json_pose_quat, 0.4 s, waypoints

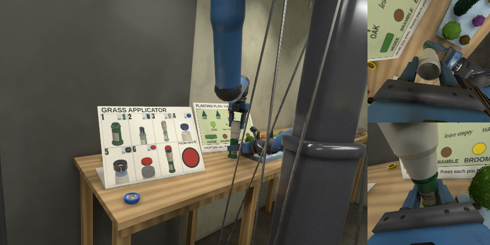R 487 -52 51, 83 46 -31, 48 -87 0, 43. L 482 -55 175, 0 0 -100, -75 -66 0, 53. Base. Camera -559 440 372, 96 -19 -18, -18 -98 7
{"right": {"position": [0.487, -0.052, 0.051], "rotation": [0.146, -0.782, -0.204, -0.571], "gripper": 0.043}, "left": {"position": [0.482, -0.055, 0.175], "rotation": [0.001, -0.910, 0.414, 0.001], "gripper": 0.053}, "base": [0.000, 0.000, 0.000]}

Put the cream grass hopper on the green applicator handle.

{"right": {"position": [0.487, -0.051, 0.050], "rotation": [0.147, -0.783, -0.202, -0.570], "gripper": 0.034}, "left": {"position": [0.483, -0.054, 0.172], "rotation": [0.000, -0.739, 0.673, 0.001], "gripper": 0.043}, "base": [0.000, 0.001, 0.000]}
